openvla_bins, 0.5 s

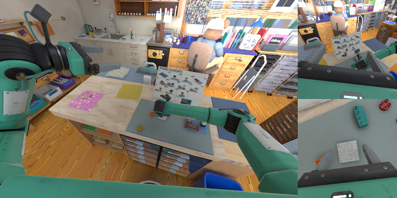R 116 113 794, 24 31 92, 89 32 -34, 80. L -145 -147 355, 69 -30 66, 66 63 -40, 110. Base. Camera 696, 0 -71 -70

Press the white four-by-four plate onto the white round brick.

126 129 130 128 129 129 185 129 128 128 128 128 128 255 128 128 128
